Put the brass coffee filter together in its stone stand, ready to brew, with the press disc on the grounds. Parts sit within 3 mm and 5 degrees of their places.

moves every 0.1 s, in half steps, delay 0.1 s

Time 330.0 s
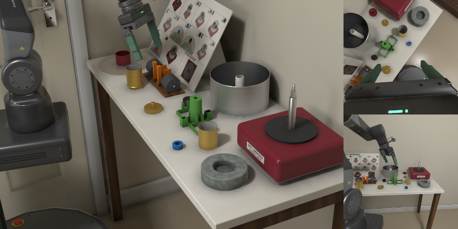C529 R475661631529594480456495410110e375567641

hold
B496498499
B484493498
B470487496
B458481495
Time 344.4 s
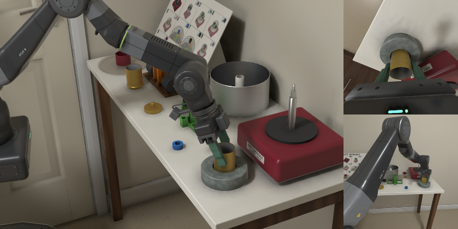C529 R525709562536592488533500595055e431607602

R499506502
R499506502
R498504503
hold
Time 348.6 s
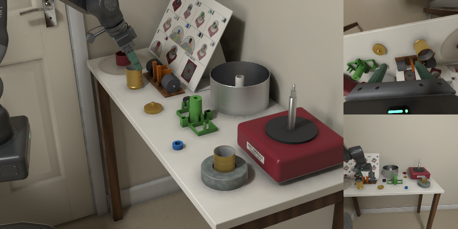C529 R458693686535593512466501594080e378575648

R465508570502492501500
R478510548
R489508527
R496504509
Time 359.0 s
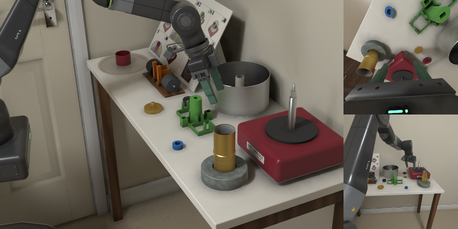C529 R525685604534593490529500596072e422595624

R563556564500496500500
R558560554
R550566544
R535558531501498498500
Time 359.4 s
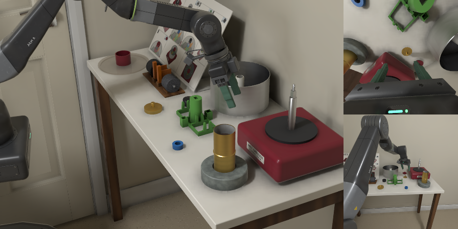C529 R538698617534594490527500596072e435609630

R519542515
R505524503
R500510500
hold
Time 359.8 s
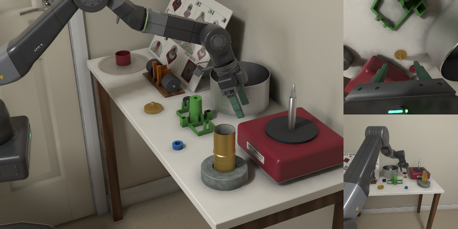C529 R542707620534593491527500596072e438613632

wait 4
R497498501
hold
hold
R500508500500500500460
R506518499
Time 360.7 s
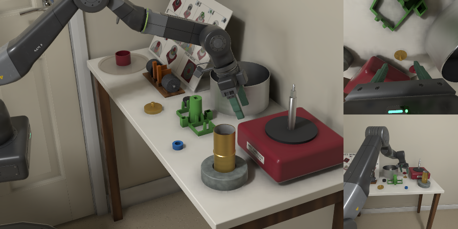C529 R542708620534593491527500596072e438614632

R511530498
R512538496
R513540495
R513538495
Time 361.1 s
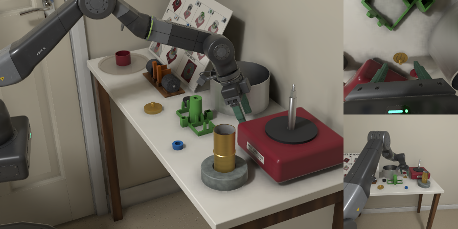C529 R545716619534594491527500596066e442620631

R511530498
R506518499
R500508500
hold
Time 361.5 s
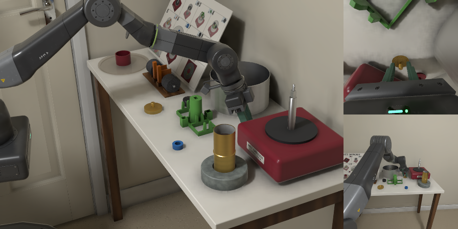C529 R547721619534593491527500596032e444624631

hold
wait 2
R500496500498500499468
hold
R497498501500500500500
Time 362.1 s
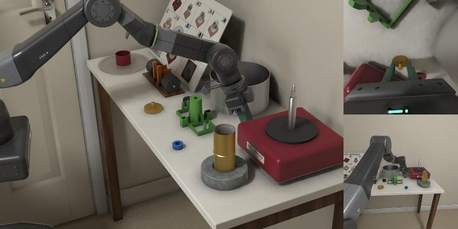C529 R547721619535593490527500596032e444624632

hold
hold
hold
R500496500
R500482500
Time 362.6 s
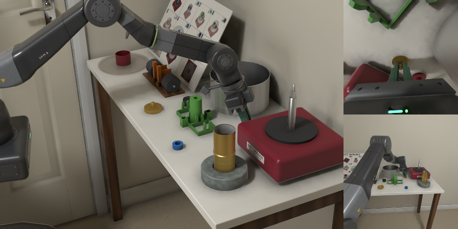C529 R547721619534593490527500596011e444624632

R497464501
R497436498
R496416495500502500500
R493402488
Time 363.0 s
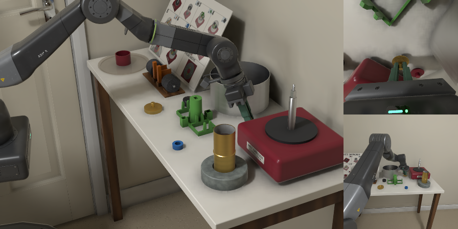C529 R547711619535593490527500596011e441618631

R490400483
R486402471500502500500
R481408461
R475418444500502500500
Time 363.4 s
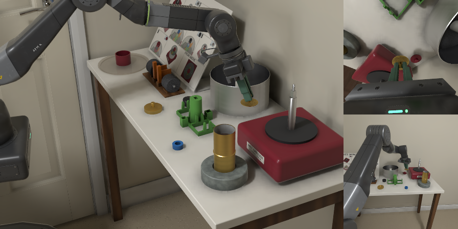C529 R545689614535593490528500596011e435609627

R469430431500502500500
R463446419
R460458413500502500500
R459472410500504500500
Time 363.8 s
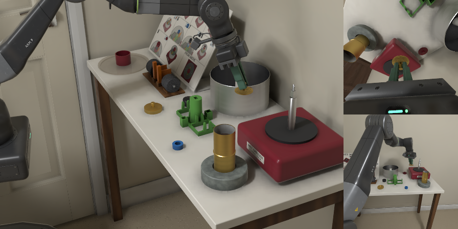C529 R538675598534593490529500596011e428600619

R459486407
R457500406500502500500
R459510407
R462520417
